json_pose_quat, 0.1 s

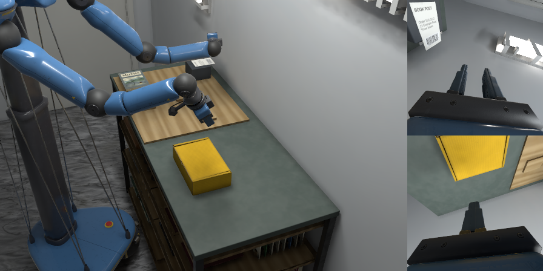R 710 12 302, 21 46 -87, -69 70 20, 0. L 430 772 260, -36 90 -23, -17 18 97, 34. Base. Camera 1168 -1200 1189, -30 75 -59, 93 37 1
{"right": {"position": [0.710, 0.012, 0.302], "rotation": [0.184, -0.344, 0.903, 0.182], "gripper": 0.000}, "left": {"position": [0.430, 0.772, 0.260], "rotation": [0.091, 0.183, -0.762, -0.615], "gripper": 0.034}, "base": [0.000, 0.000, 0.000]}

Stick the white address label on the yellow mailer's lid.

{"right": {"position": [0.711, 0.011, 0.301], "rotation": [0.183, -0.343, 0.903, 0.183]}, "left": {"position": [0.431, 0.771, 0.261], "rotation": [0.091, 0.183, -0.761, -0.615]}, "base": [-0.005, 0.012, -0.023]}
